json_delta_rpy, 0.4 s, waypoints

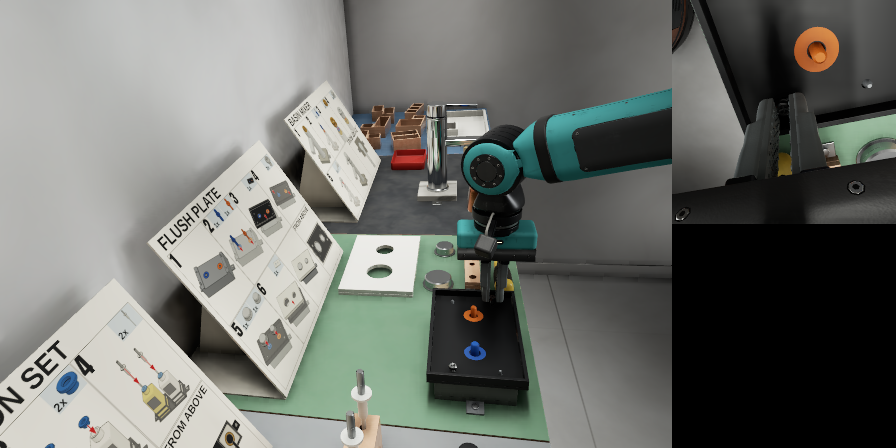R 478 -428 73, 0 0 -100, 94 -35 0, 10. Camera 772 186 552, -8 -89 -45, -98 15 -10

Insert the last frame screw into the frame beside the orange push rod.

{"arm": {"position": {"x": -0.4, "y": -0.4, "z": -8.7}, "grip": 0.00}}
